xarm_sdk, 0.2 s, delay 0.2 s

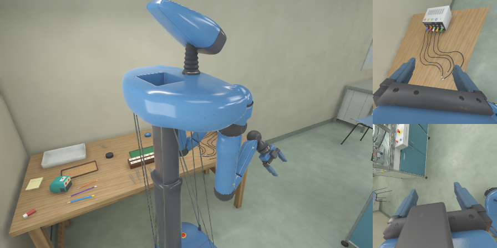R 418 -296 1077, 43 -55 -72, -89 -11 -44, 94. L 450 251 1113, 51 51 -69, 10 -83 -54, 94. Base. Camera -503 -697 1763, 53 72 -44, 81 -59 0
right.set_servo_cartesian([418.3, -295.7, 1077.4, -148.4, -32.2, -101.3])
right.set_gripper_position(850)
left.set_servo_cartesian([450.1, 250.9, 1113.1, -141.8, -28.7, -13.6])
left.set_gripper_position(850)
base.move(0.0, 0.0, 0.0)

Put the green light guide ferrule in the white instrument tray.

right.set_servo_cartesian([417.2, -294.6, 1078.2, -148.3, -32.3, -101.3])
left.set_servo_cartesian([449.1, 252.0, 1113.2, -141.8, -28.8, -13.6])
base.move(21.1, -23.3, -4.4)
